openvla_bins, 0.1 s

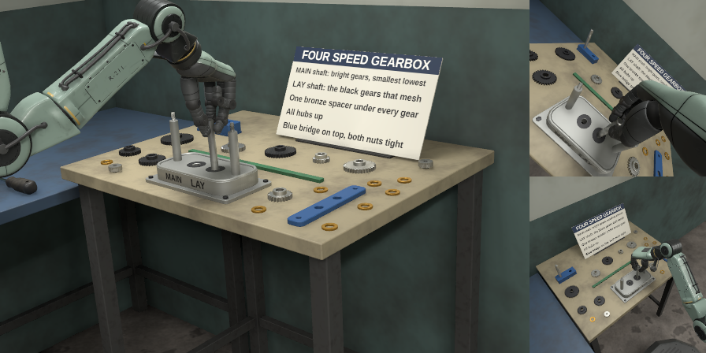R -107 -100 1467, 10 93 35, 54 -35 77, 4, tips 20 42 148, 31 67 150, 8 64 149, -13 51 67. Base. Camera 494, -6 -95 -32

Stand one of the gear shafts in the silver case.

128 129 128 128 128 128 0 128 128 128 128 128 128 128 128 128 128 128 128 128 128 128
